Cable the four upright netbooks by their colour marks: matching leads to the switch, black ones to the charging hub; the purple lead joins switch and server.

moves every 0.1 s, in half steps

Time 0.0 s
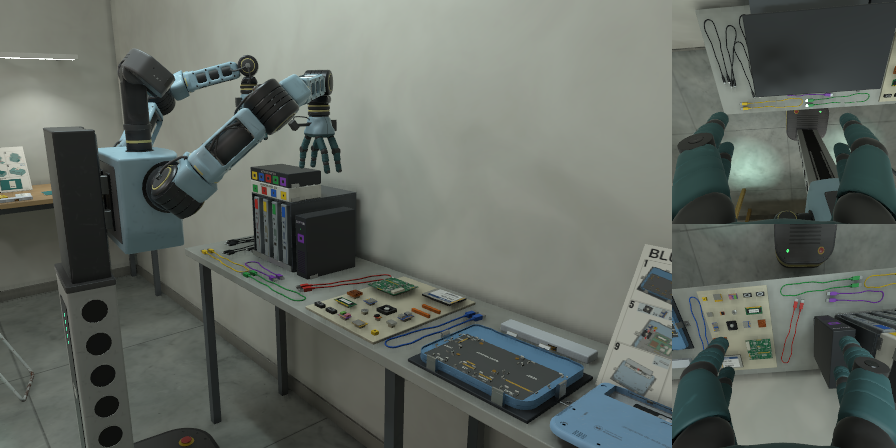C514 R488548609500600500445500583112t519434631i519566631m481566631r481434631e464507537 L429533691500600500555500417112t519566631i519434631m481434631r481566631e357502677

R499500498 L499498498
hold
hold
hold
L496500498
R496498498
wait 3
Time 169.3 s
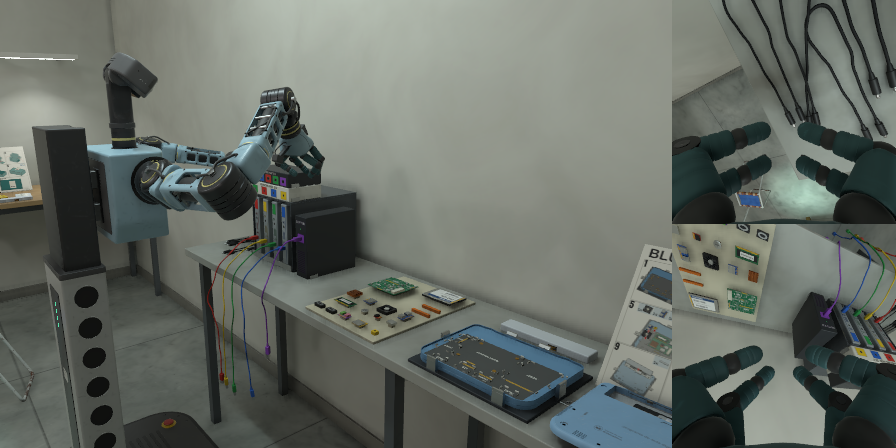C514 R480552595528585545415499553036t519474611i519526611m481518631r481481631e443548510 L400617752496599511530512405022t519519609i519481609m481480609r481519609e331549722

L500574519482428490500
L498580515485434490500
L496580509490452492500
L496572505e520530498
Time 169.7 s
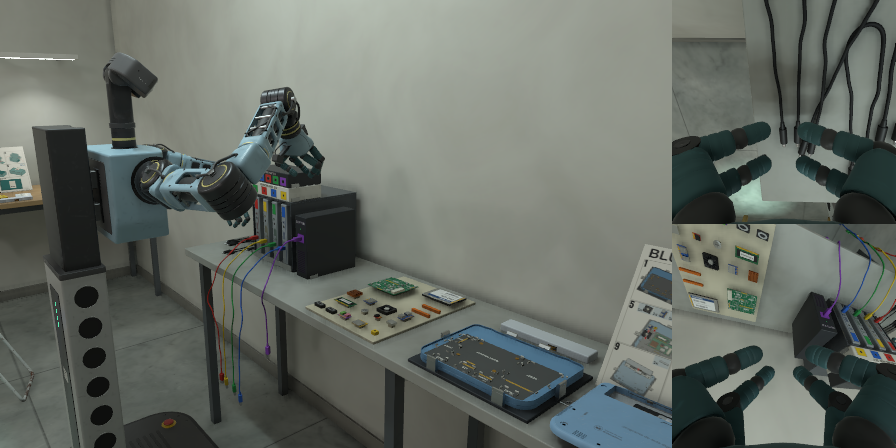C514 R480552595528585545415499553036t519474611i519526611m481518631r481481631e443548510 L401629755499600501561502421022t519519609i519481609m481480609r481519609e335556722

L498550501e514516496
hold
hold
L497500499500500500500
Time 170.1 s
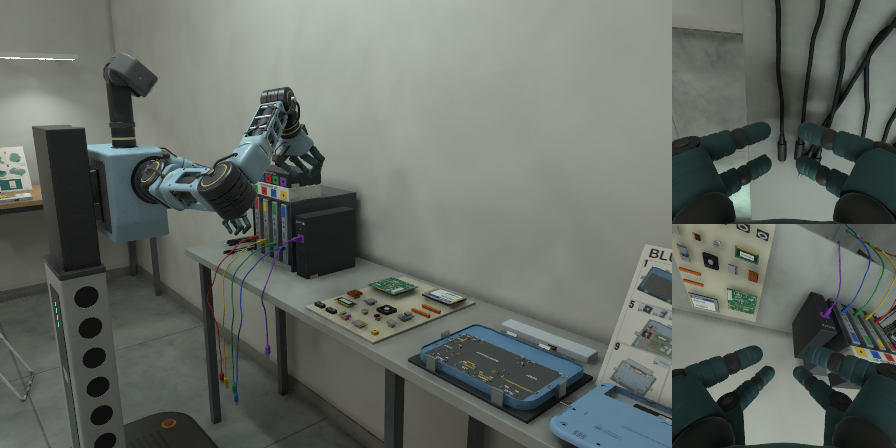C514 R480552595528585545415499553036t519474611i519526611m481518631r481481631e443548510 L401637755500600500567500426022t519519609i519481609m481480609r481519609e336558721

hold
hold
hold
hold
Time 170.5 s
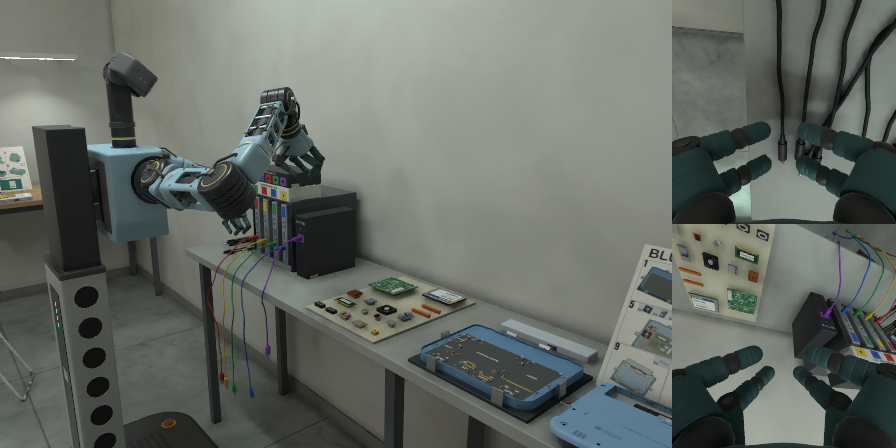C514 R480552595528585545415499553036t519474611i519526611m481518631r481481631e443548510 L401637755500600500567500426022t519519609i519481609m481480609r481519609e336558721

hold
R497498499
hold
hold
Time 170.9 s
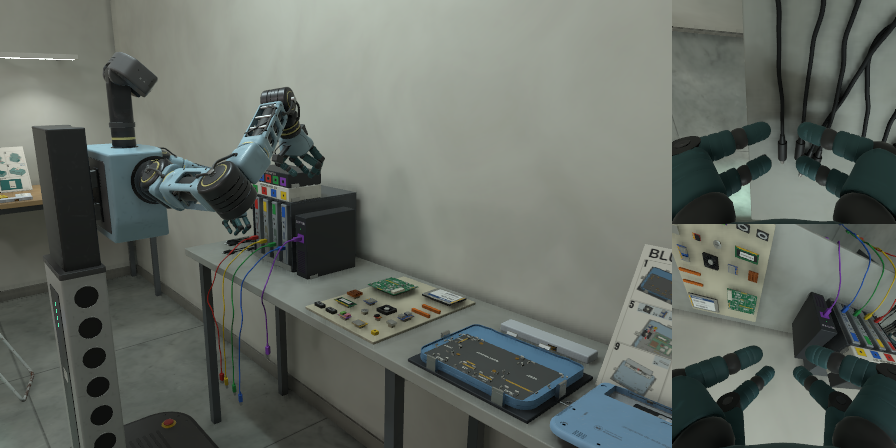C514 R480552595528585545415499553036t519474611i519526611m481518631r481481631e443548510 L401637755500600500567500426022t519519609i519481609m481480609r481519609e336558721

hold
hold
hold
hold
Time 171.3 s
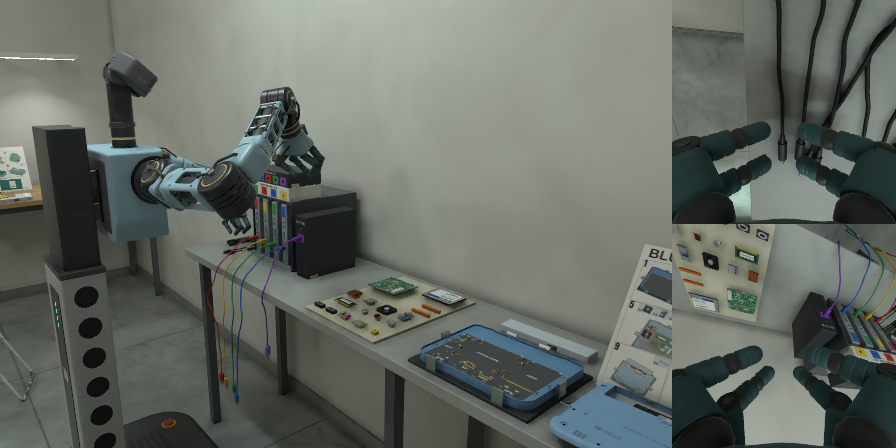C514 R480552595528585545415499553036t519474611i519526611m481518631r481481631e443548510 L401637755500600500567500426022t519519609i519481609m481480609r481519609e336558721

hold
hold
hold
hold
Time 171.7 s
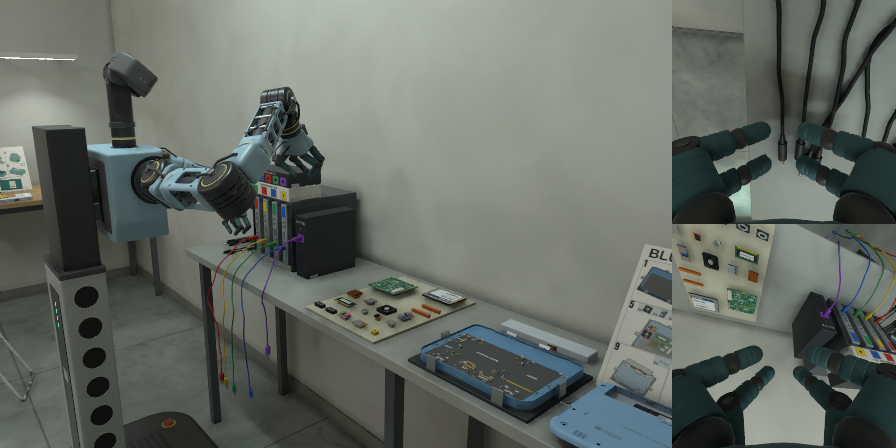C514 R480552595528585545415499553036t519474611i519526611m481518631r481481631e443548510 L401637755500600500567500426022t519519609i519481609m481480609r481519609e336558721

hold
hold
hold
hold
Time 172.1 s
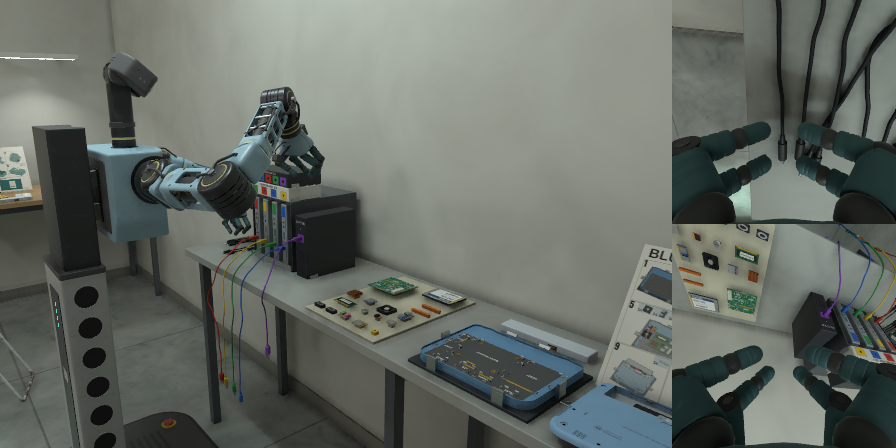C514 R480552595528585545415499553036t519474611i519526611m481518631r481481631e443548510 L401637755500600500567500426022t519519609i519481609m481480609r481519609e336558721

hold
hold
hold
hold
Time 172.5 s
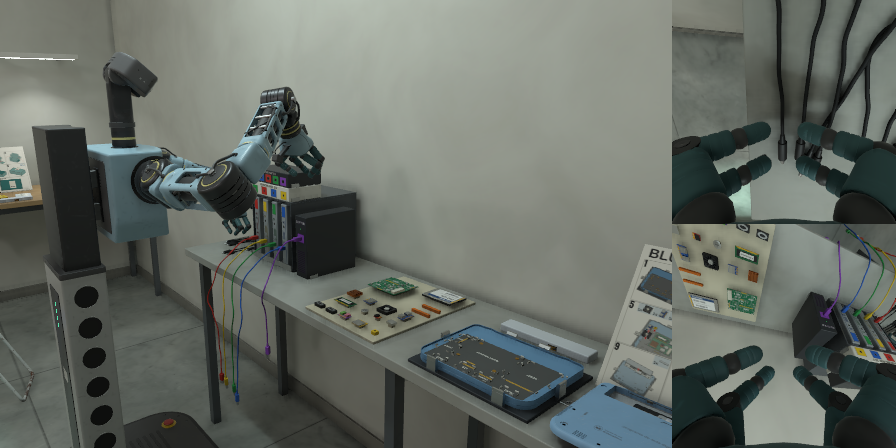C514 R480552595528585545415499553036t519474611i519526611m481518631r481481631e443548510 L401637755500600500567500426022t519519609i519481609m481480609r481519609e336558721

hold
hold
L492514502
L484528505
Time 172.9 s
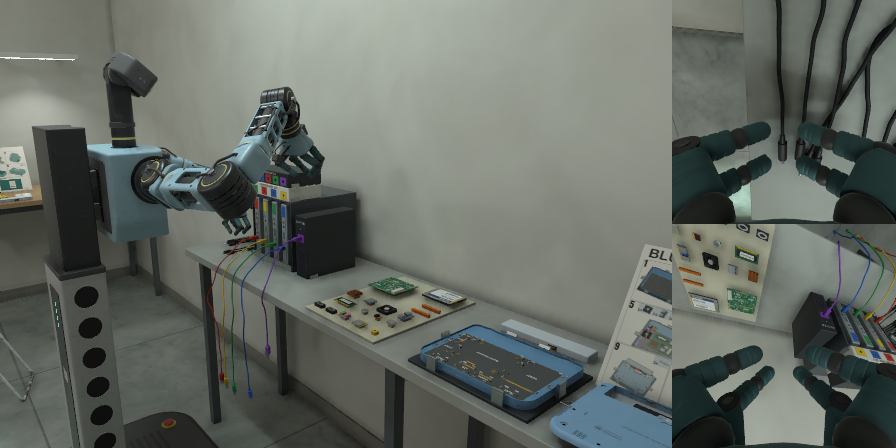C514 R480552595528585545415499553036t519474611i519526611m481518631r481481631e443548510 L401637755500600500567500426022t519519609i519481609m481480609r481519609e336558721

L486536504
L493534500
L501526495
R497500499 L505518490
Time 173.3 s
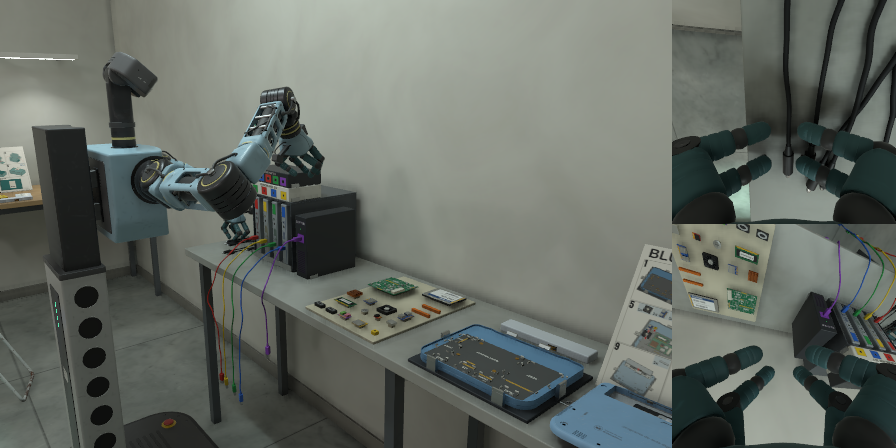C514 R480552595528585545415499553036t519474611i519526611m481518631r481481631e443548510 L399643756500600500567500426022t519519609i519481609m481480609r481519609e337561721

L505512492
L502510496r500503503
hold
hold
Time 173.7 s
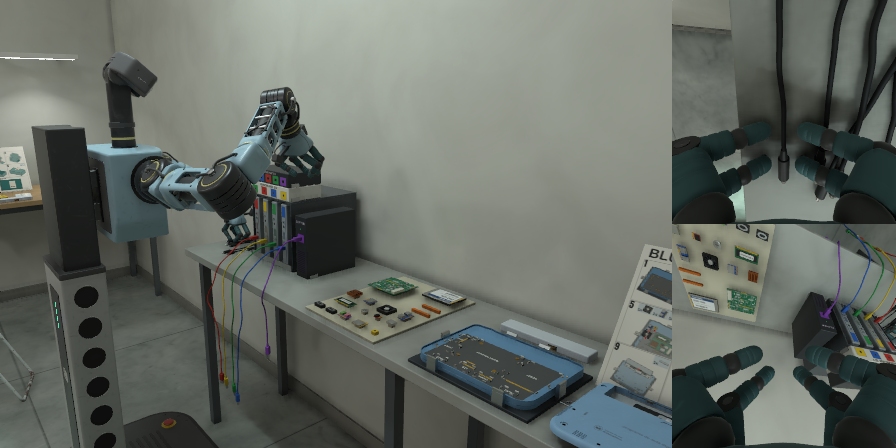C514 R480552595528585545415499553036t519474611i519526611m481518631r481481631e443548510 L400644755500600500567500426022t519519609i519481609m481480609r481519608e337562721

R498498501 Lt500495500i500505500m500505500r500496501
hold
Lt500495500i500505500r500496500
Lt500495500i500505500m500505500r500495500
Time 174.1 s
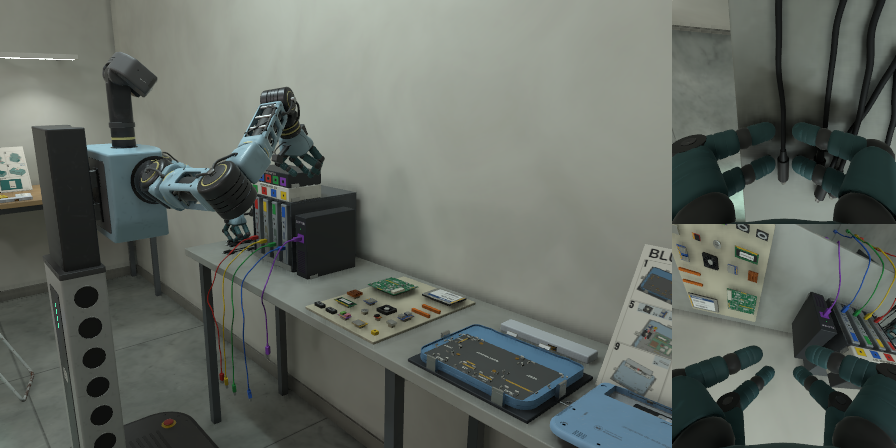C514 R480552595528585545415499553036t519474611i519526611m481518631r481481631e443548510 L400645755500600500567500426013t519514609i519485609m481485609r481515609e337562721

Lt500495500i500505500
Lt500495501i500504501m500504501r500496501
Lt500496501i500504501m500499501r500501501
Lt500495500i500505500
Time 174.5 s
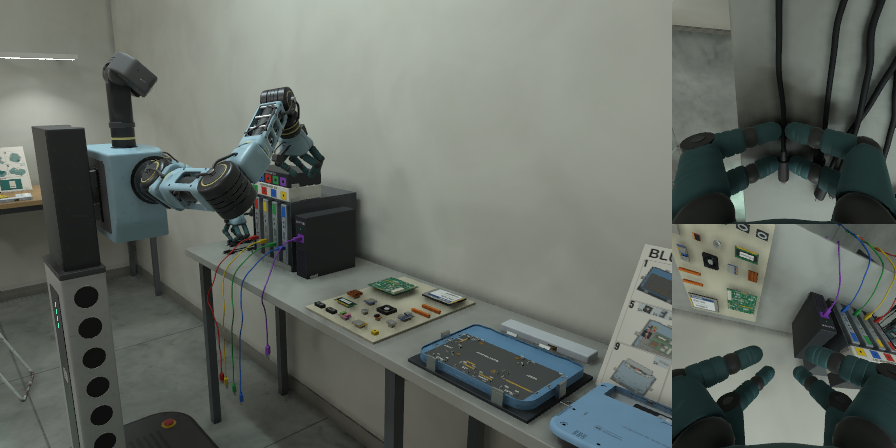C514 R480552595528585545415499553036t519474611i519526611m481518631r481481631e443548510 L400644755500600500567500426002t519508609i519490609m481487609r481512609e337562721

Lt500495500i500505500m500499500
Lt500495500i500505500
Lt500497497i500505496m500505497r500495497
Lt500494494i500510492m500511493r500489493
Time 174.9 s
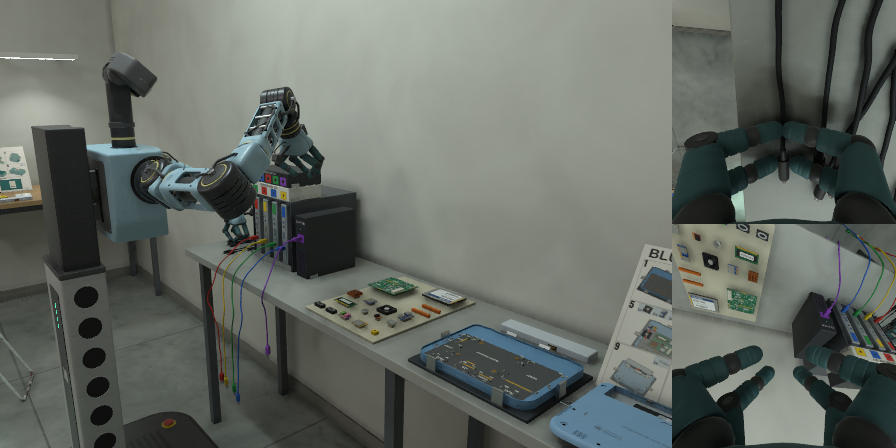C514 R480552595528585545415499553036t519474611i519526611m481518631r481481631e443548510 L400644755500600500567500426000t519506610i519491610m481487609r481512609e337562721

Lt500492492i500514488m500514490r500486490
Li500513490m500512492r500488492
Lt500492494
hold
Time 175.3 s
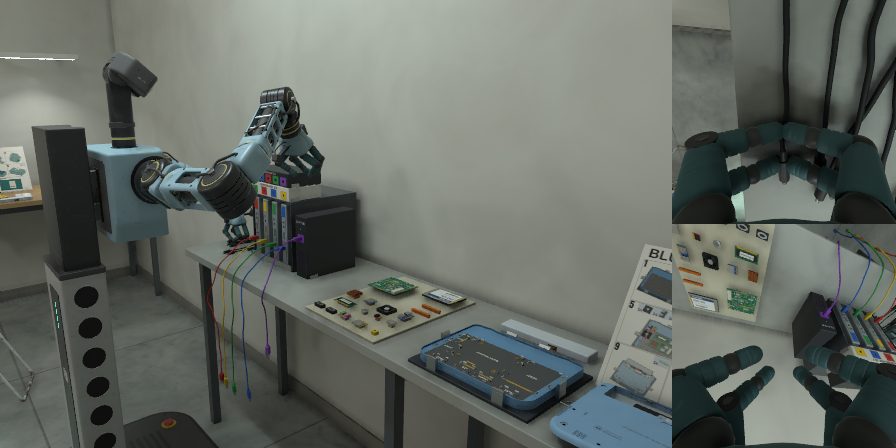C514 R480552595528585545415499553036t519474611i519526611m481518631r481481631e443548510 L400645755500600500567500426000t519505608i519492609m481489608r481510608e337562721

hold
L497496499
L497488499
L497482499
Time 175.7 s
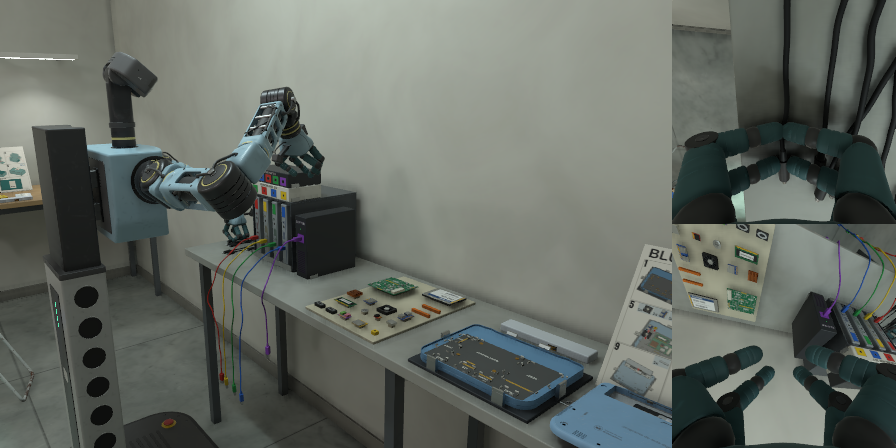C514 R480552595528585545415499553036t519474611i519526611m481518631r481481631e443548510 L400644755500600500567500426000t519505608i519492609m481489608r481510608e337561721

L499478498
L499484498
hold
hold
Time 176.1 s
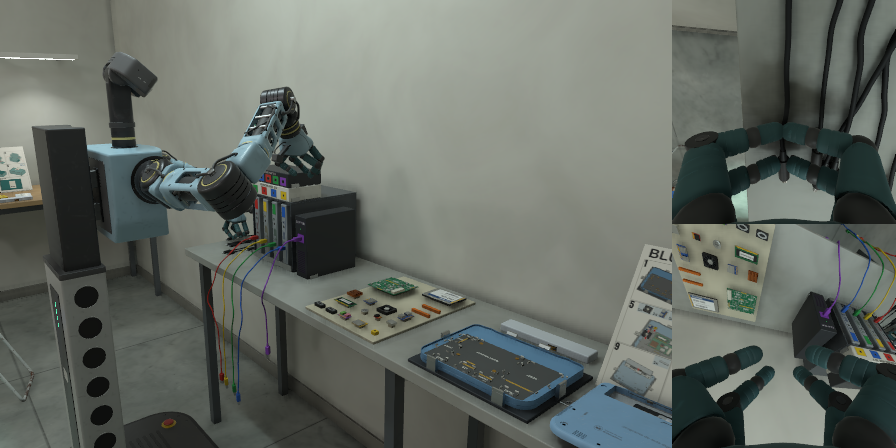C514 R480552595528585545415499553036t519474611i519526611m481518631r481481631e443548510 L400642755500600500567500426000t519505608i519492609m481489608r481510608e336560721

hold
hold
Lt500488489i500518483m500517485r500483485
Lt500484485i500523475m500522477r500478477
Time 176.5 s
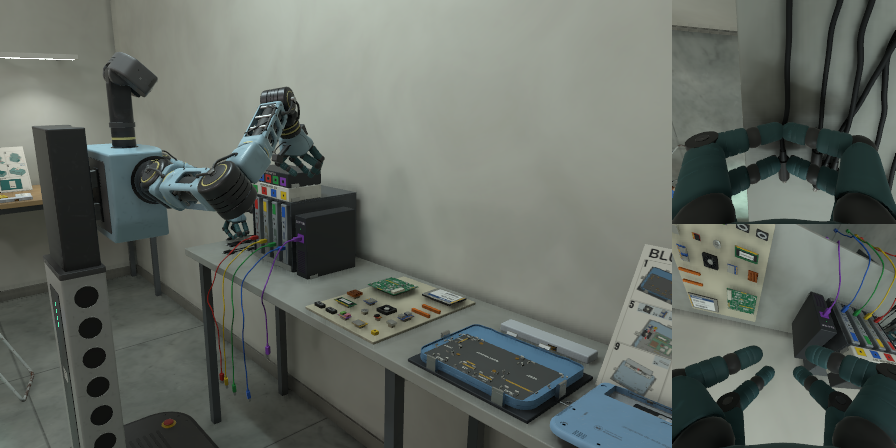C514 R480552595528585545415499553036t519474611i519526611m481518631r481481631e443548510 L400642755500600500567500426000t519505608i519493609m481490608r481510608e336560721

Lt500484484i500523474m500522476r500478476
Lt500485485i500522476m500521478r500480478
Li500522475r500479477
Lt500484484m500522477
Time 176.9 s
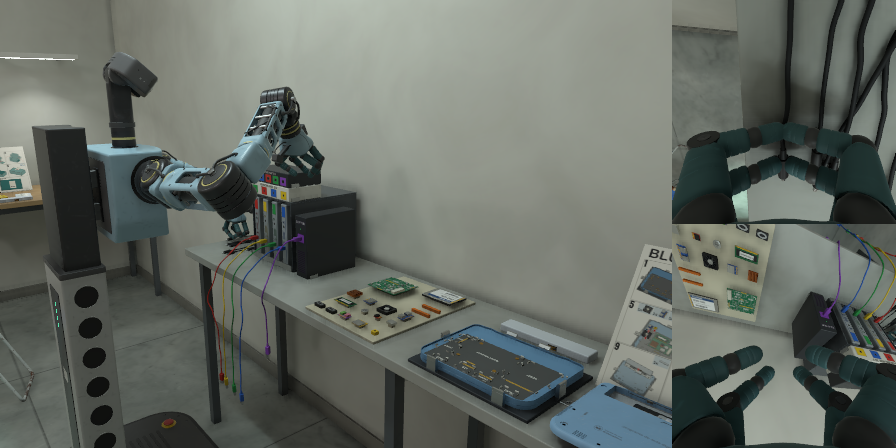C514 R480552595528585545415499553036t519474611i519526611m481518631r481481631e443548510 L400642755500600500567500426000t519505608i519494608m481490607r481508607e336560721

hold
hold
Li500522474
L497488499
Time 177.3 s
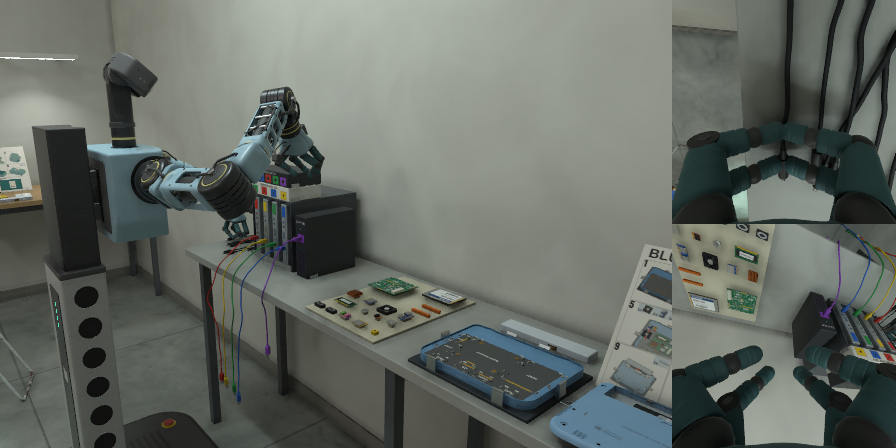C514 R480552595528585545415499553036t519474611i519526611m481518631r481481631e443548510 L400642755500600500567500426000t519505608i519494608m481491608r481508607e336560721

L497466499
L498440497501504497500
L495414491501512497500
L491390482503526498500e461450509
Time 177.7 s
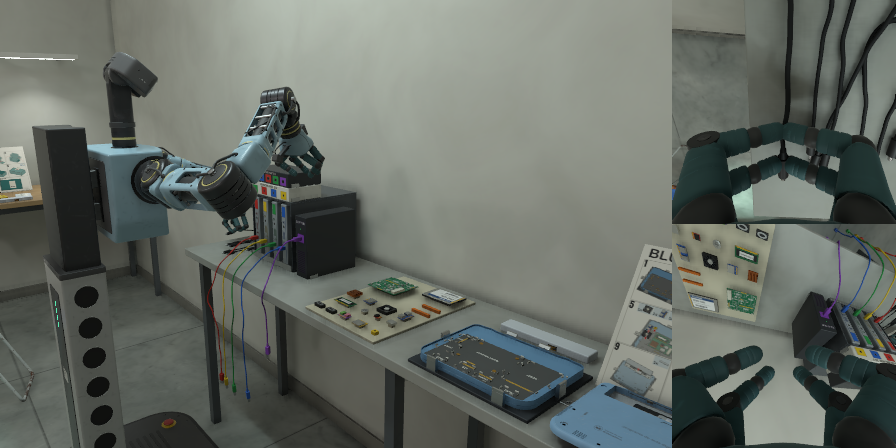C514 R480552595528585545415499553036t519474611i519526611m481518631r481481631e443548510 L400634755501600500565500424000t519505608i519494608m481491608r481508608e333557722

L489368474505542497500
L488352468506556499500
L486344464507564500500
L485340463508568502500
